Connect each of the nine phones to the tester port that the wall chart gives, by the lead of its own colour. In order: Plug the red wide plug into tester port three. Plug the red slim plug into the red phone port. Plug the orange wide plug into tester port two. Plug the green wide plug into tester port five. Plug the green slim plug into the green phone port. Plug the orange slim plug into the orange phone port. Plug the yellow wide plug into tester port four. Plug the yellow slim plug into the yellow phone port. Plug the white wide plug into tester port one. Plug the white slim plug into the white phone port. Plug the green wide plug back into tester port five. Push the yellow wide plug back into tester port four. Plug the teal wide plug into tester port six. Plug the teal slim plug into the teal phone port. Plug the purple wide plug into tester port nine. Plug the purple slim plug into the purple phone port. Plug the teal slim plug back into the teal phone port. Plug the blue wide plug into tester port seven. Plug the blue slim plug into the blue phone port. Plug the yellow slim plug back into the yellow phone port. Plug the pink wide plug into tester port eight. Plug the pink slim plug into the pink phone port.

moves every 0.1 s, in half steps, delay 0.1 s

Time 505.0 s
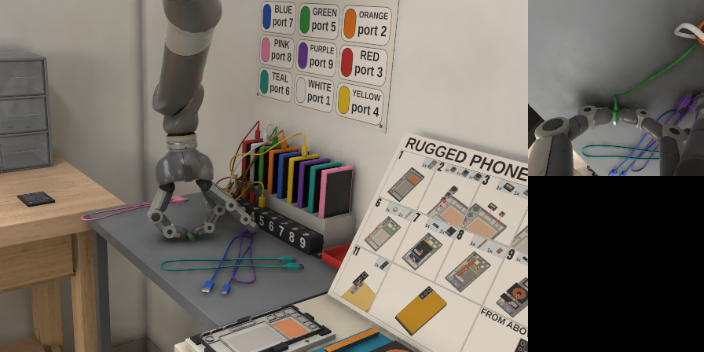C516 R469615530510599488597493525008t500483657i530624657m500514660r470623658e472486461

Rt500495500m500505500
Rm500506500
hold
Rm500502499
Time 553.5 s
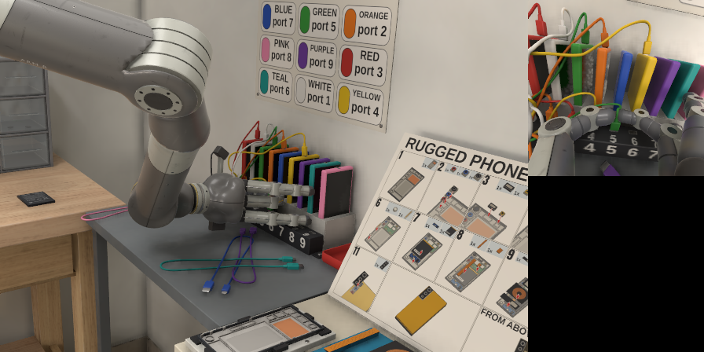C516 R511600552580514559560489421001t500486657i530613666m500511660r470607671e473522443

R515514507r500499500
R515516507i500493505
R513518506i500493505r500498501
R513518506i500493504m500497498r500498501
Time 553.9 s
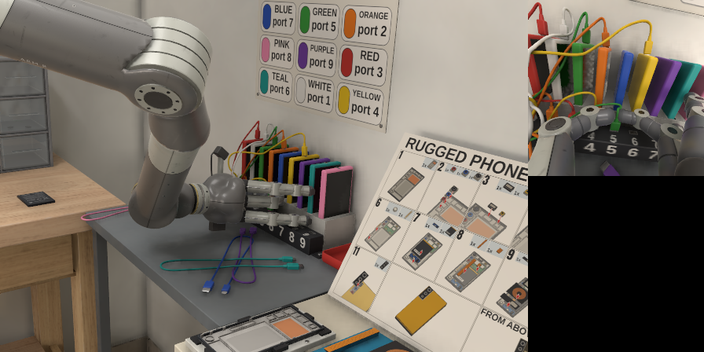C516 R511600552580514559560489421001t500486657i530614666m500511660r470608669e473522443

Ri500495503r500498501
Ri500494504r500499501
Rt500501500i500492505
Ri500492505
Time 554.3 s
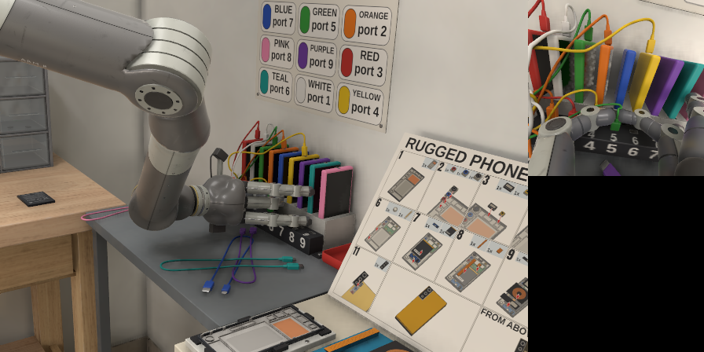C516 R510601552580514559561487422001t500487657i530615664m500511660r470609669e473522444

R515512505
hold
R515512505502494501500i500494504
R515514505502498501500
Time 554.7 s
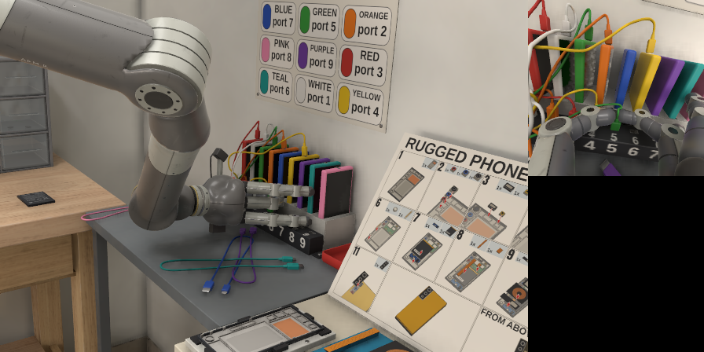C516 R510601552580514559561487422001t500487657i530615664m500512660r470609669e473522444

R513514503502500501500
R512516505500504503500
R512516505500506503500
R513518503i500496503
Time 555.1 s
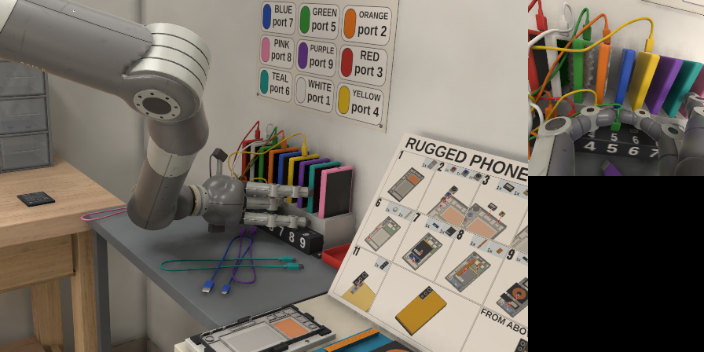C516 R510601552581514557558488420001t500487656i530612666m500512660r470608669e473524444

R513522503
R513524503
hold
hold
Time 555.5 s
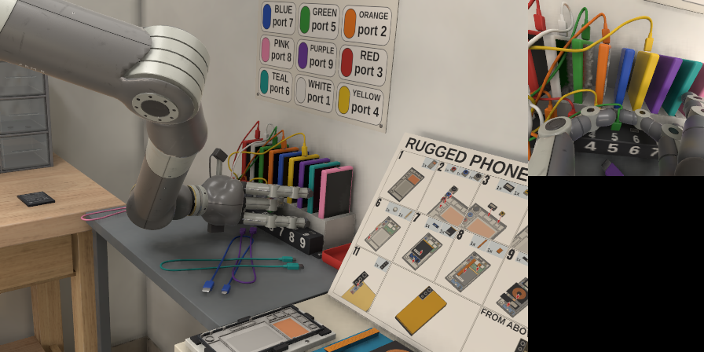C516 R510602552582514556558488419001t500487656i530611667m500512660r470607670e472525444

R507512501r500501499
R503502500500500500500t500499501i500502499m500497499r500505496
R502500501t500497502i500506496m500501500r500513491
R500500500t500495501i500510492m500503500r500514490
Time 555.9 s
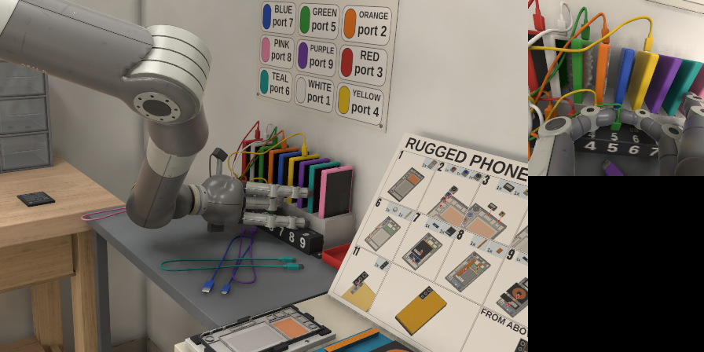C516 R510601552581514556558488419002t500487656i530611667m500512660r470609669e473524443

R500500500i500512490m500503500r500511492
R500498497t500496501i500509493m500503500r500506495
R498496496t500497501m500501500
R498496496t500499501r500501499
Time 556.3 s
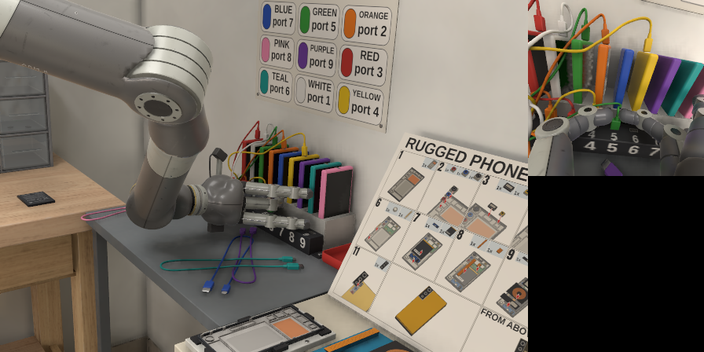C516 R510601552582514556558488419009t500483657i530624658m500515660r470624658e473524443

hold
Rr500502498
R500500500t500501500
hold
Rt500503500m500497500
R500500500500504500500t500502499i500499501m500497498r500501499
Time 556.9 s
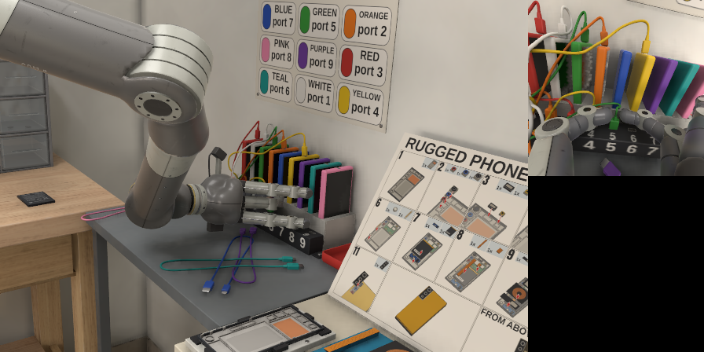C516 R510601551582514556558488419010t500482658i530625657m500516660r470622659e473524442

R503500500500508500500t500502500m500497500r500502498
Rt500501499m500497499r500502498
R500502500t500503498i500496503m500495498r500499500
R500504500t500505498i500492507m500493497r500495504
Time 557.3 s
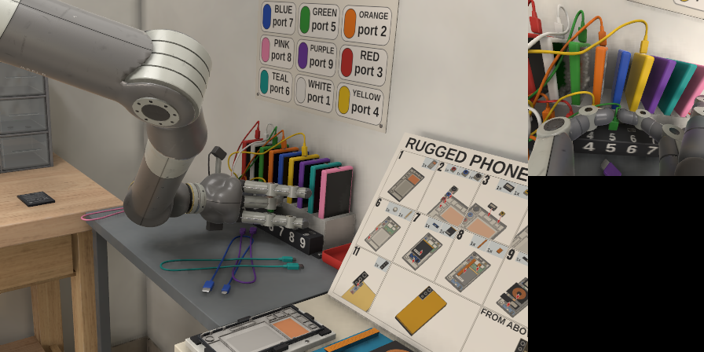C516 R511601551583514553555488417005t500484658i530624657m500513660r470621660e472526443

R500506500t500501501i500501498m500502501r500505496
R500510500r500505495
R500512500t500499501r500506495
R500514497i500503497m500502501r500505496
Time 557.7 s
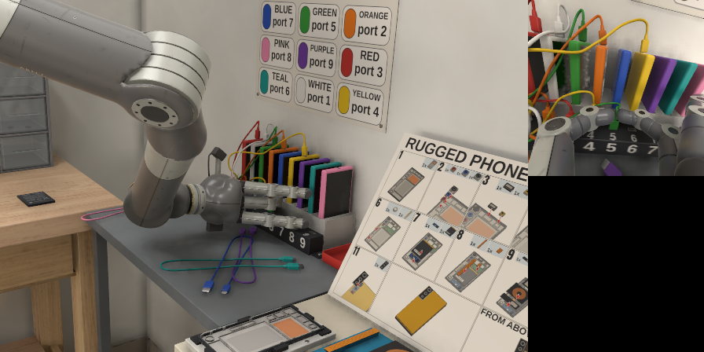C516 R510601551583513553555488417003t500486658i530620661m500512660r470619662e472526443

R500516497t500499501i500503497m500500501r500504497
R501514498i500503497m500499500r500505496
R501514498i500503497
Rt500501500i500503497m500498499
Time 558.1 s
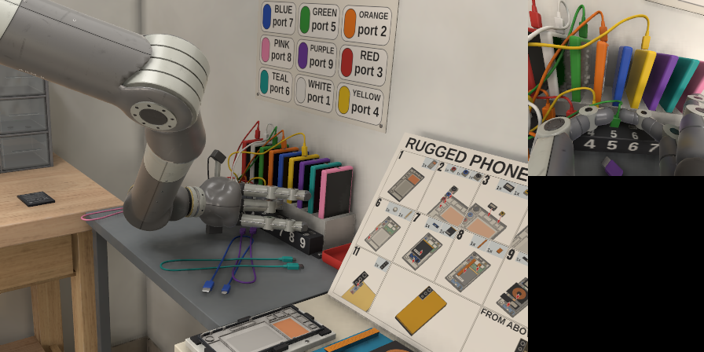C516 R510602551584513553555488417007t500484658i530618663m500515661r470623659e472527444

Rm500497499
Rt500502499
Ri500509492
Rt500503498i500508493m500494497r500498502
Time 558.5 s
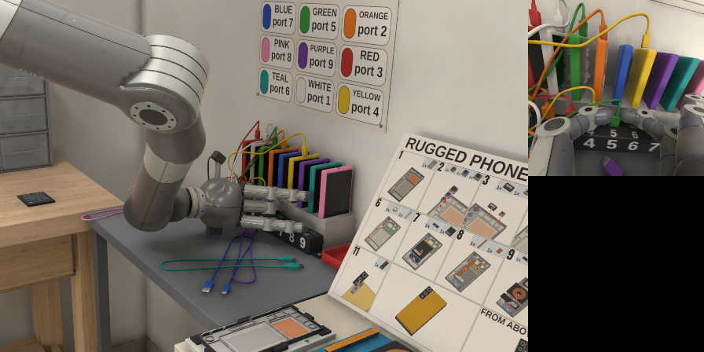C516 R510603551583513553555488417009t500484659i530616665m500516661r470625657e472527444

Rt500505497i500503498m500492495r500493506
Ri500496503m500491495
Ri500493505r500492506
Rt500505497i500493506m500491496r500492506
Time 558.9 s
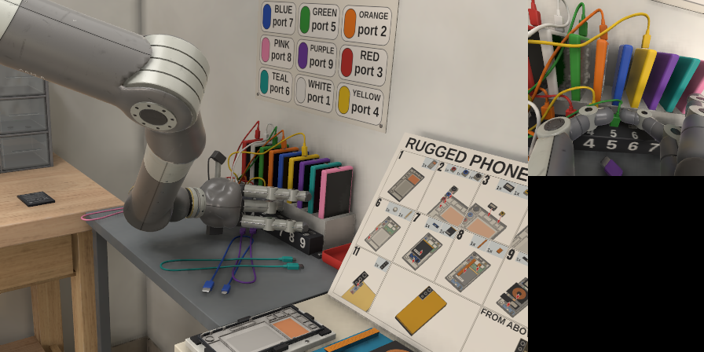C516 R511603551584513553555488417008t500484658i530616664m500515660r470620661e472527444

Ri500492505r500492506
Ri500493505r500492506
R500504500t500506497i500497502m500489495r500492505
R500494500r500492505
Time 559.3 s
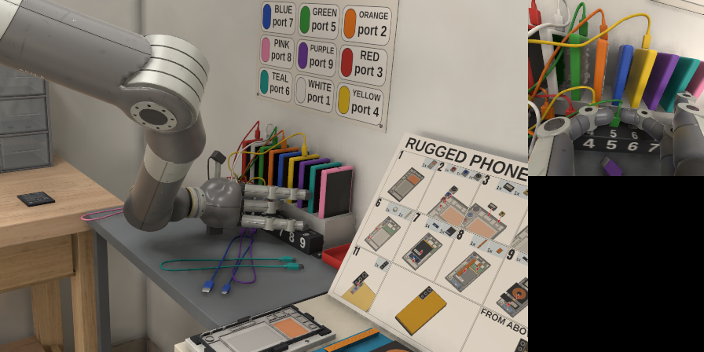C516 R511603551584513553555487417007t500484658i530605672m500515660r470614666e472527444

R503490500505500504500i500503498r500492505
R504490501509500505500m500491495r500492505
R503492503507500504500m500493497r500492505
Rt500503499m500497499r500493504
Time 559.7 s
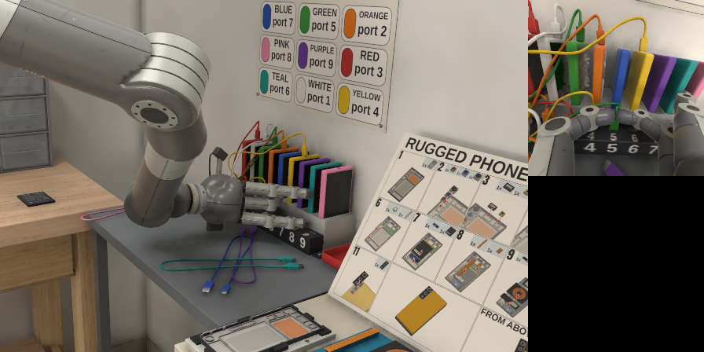C516 R511601551583514553555491417000t500486657i530606672m500510658r470604672e472527443

R502502501m500499500r500496502
R502506501t500501500i500505497r500499500
R502508501i500507495m500499500r500502498
R502512501i500508494m500500501r500506496
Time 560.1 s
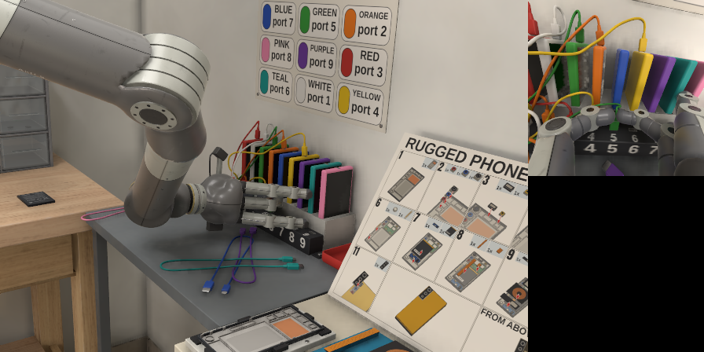C516 R511601552584513553555492417001t500486657i530608670m500510659r470602673e472527443

R502514501i500508494r500509495
R503518500i500504496r500511494
R503520500i500503498r500511493
R503522497t500500501i500502498m500500501r500508494
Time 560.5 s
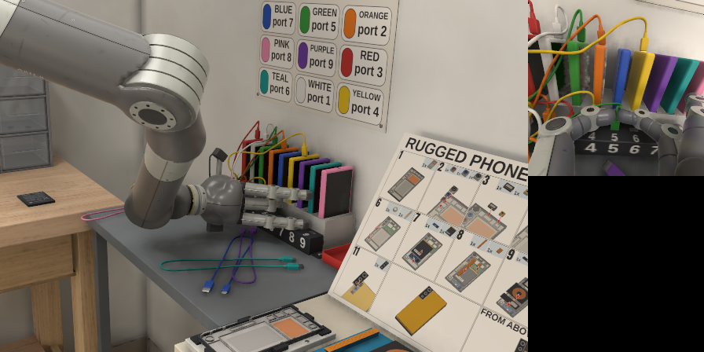C516 R511601552583513554555491417001t500487657i530615665m500511660r470611668e472527443

R503522497i500503498r500508493
R503522500i500504497r500508493
R503522500m500500499
Ri500505496r500508493
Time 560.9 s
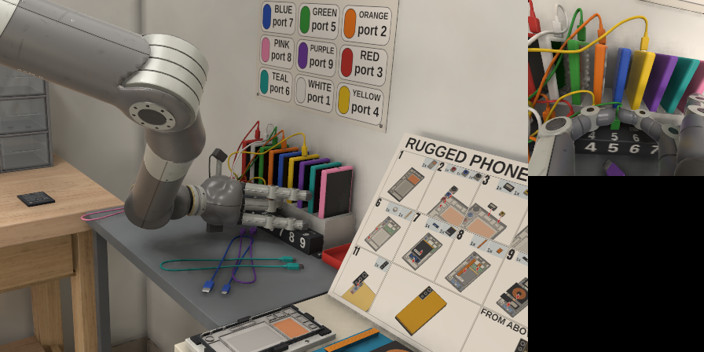C516 R511602552583513554555491417002t500487657i530619662m500512660r470615665e472527443

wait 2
Rm500498500
hold
Rm500497499r500506495
Ri500499500
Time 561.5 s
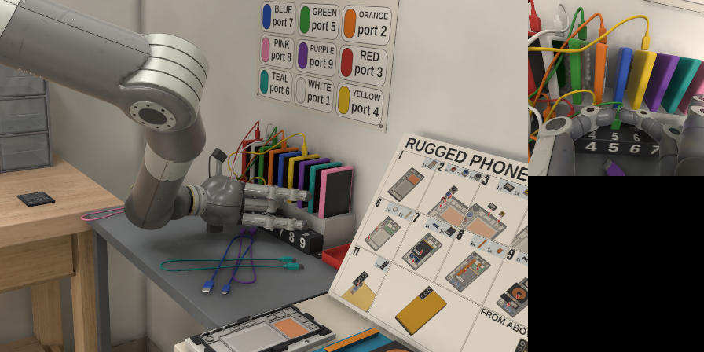C516 R511602552583513554555490417003t500487657i530622660m500514660r470616665e472527443

hold
R503514497t500499500i500502498m500498499
R501504498t500496501m500501500
R498500496t500494501i500505496m500504500r500505495
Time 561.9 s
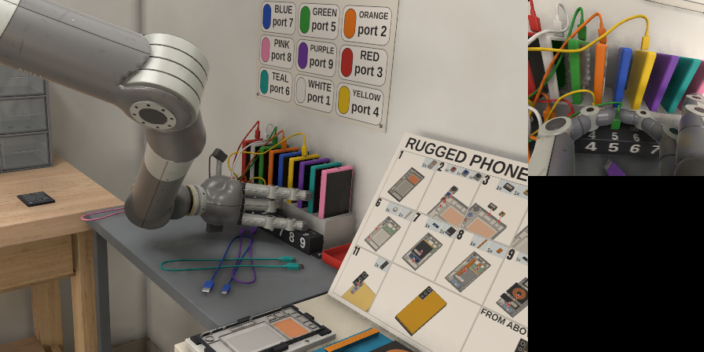C516 R511602552583514554555491417004t500486657i530617663m500514660r470617663e472527443

R489496491t500493501i500505496m500505500r500505496
R484494488t500494500i500505496r500505495
R484494491502500501500i500504496r500506495
R485494493498502506500t500499500m500501500r500505495
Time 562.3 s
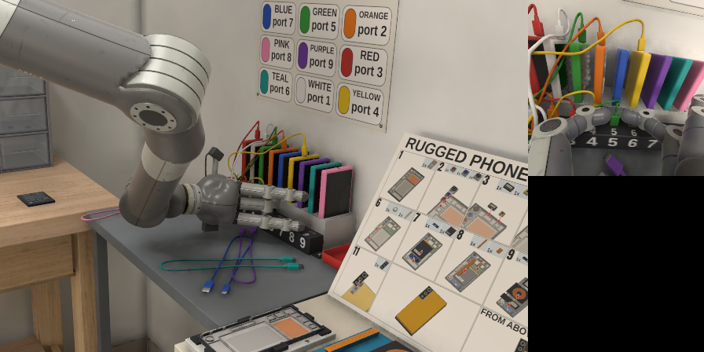C516 R508601550583514554555492417015t500479658i530622659m500518660r470619662e472527441

R485494495492502512500i500502498
R480492499489502519500r500504496
R476492498485502524500r500503497
R479492497485502524500r500503497
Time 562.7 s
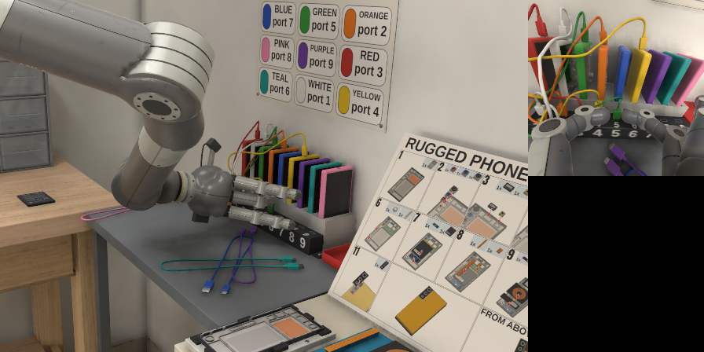C516 R504599549582527551555493417016t500479658i530625657m500519660r470620661e473523439

R483494498487502518500
R487496500492502512500r500503497
Rr500506495
hold
